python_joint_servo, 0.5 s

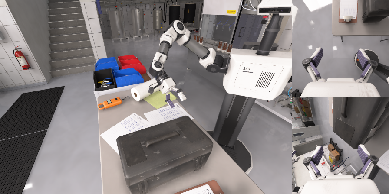R joints 154 43 95 -161 49 -9, 584 -357 271, 36 70 -62, -29 -55 -78, 96. L joints 169 8 88 17 -54 123, 588 229 471, 46 -34 -82, -71 -70 -10, 96. Torso joints 681. Camera 1122 -226 683, -72 -42 -56, -47 88 -6
right.servo_j([2.681, 0.747, 1.655, -2.813, 0.848, -0.152])
right.gripper.move(0.096)
left.servo_j([2.949, 0.134, 1.538, 0.301, -0.949, 2.145])
left.gripper.move(0.096)
torso.move(0.681)

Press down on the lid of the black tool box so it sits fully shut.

right.servo_j([2.613, 0.670, 1.452, -2.769, 1.147, -0.247])
left.servo_j([2.952, 0.134, 1.540, 0.301, -0.950, 2.146])
